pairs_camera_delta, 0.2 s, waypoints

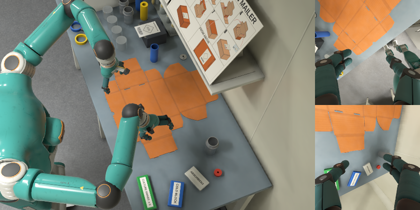R 9 104 1664, 42 32 85, 82 -53 -21, 81, tips 0 -53 146, 12 45 147, -12 45 147. L -177 -102 1677, 5 40 92, -41 84 -35, 82, tips 0 54 146, 12 -45 147, -12 -45 147. Base. Camera 1662, 4 -53 -85

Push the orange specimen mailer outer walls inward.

R: position x=+18 y=-13 z=+21 rotation rx=+0.2 ry=+0.5 rz=-0.4 grip=-12 thumb thumb_x=+0 thumb_y=+8 thumb_z=+0 index index_x=+0 index_y=-4 index_z=+0 middle middle_x=+0 middle_y=-4 middle_z=+0 | L: position x=+23 y=-23 z=+43 rotation rx=+2.5 ry=+6.0 rz=+7.7 grip=-12 thumb thumb_x=+0 thumb_y=-9 thumb_z=+0 index index_x=+0 index_y=+5 index_z=+0 middle middle_x=+0 middle_y=+4 middle_z=+0 | base forward=+0 left=+0 turn_left=+0.0
